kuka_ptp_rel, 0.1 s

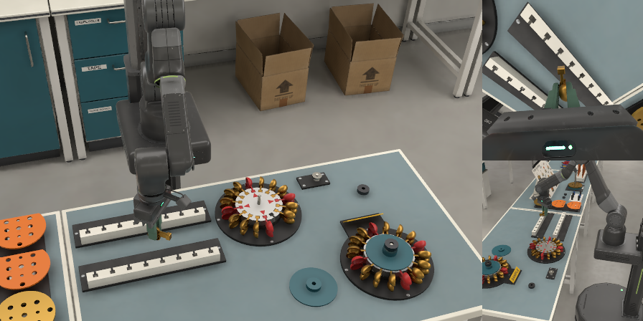R joints 6 41 84 -1 55 121, 565 -117 96, 0 -1 -100, 80 -60 1, 14. Torso joints 484. Base. Camera 1700 -256 1313, -72 23 -65, 27 96 3

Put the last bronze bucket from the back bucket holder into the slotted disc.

PTP_REL {A1 -3.27, A2 -0.37, A3 0.71, A4 -0.27, A5 -0.04, A6 -8.49}
GRIP(0.0)
